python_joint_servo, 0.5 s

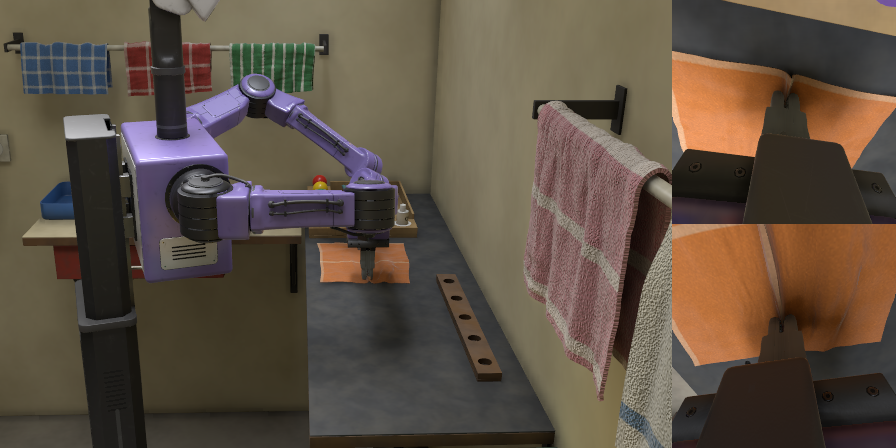R joints 90 18 78 92 -62 -94 29, 477 -6 14, 1 0 -100, 95 -30 1, 2. L joints 112 32 50 93 -51 -73 142, 534 170 13, 1 0 -100, 95 -30 1, 2. Torso joints 677. Base. Camera -151 -1532 735, 32 88 -34, 94 -34 1
right.servo_j([1.578, 0.321, 1.367, 1.598, -1.082, -1.639, 0.506])
right.gripper.move(0.002)
left.servo_j([1.946, 0.556, 0.868, 1.616, -0.886, -1.272, 2.481])
left.gripper.move(0.002)
torso.move(0.677)
base.move(0.000, 0.000, 0.000)

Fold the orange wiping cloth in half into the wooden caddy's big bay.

right.servo_j([1.651, 0.330, 1.377, 1.618, -0.999, -1.681, 0.524])
right.gripper.move(0.000)
left.servo_j([2.020, 0.566, 0.869, 1.634, -0.810, -1.333, 2.485])
left.gripper.move(0.000)
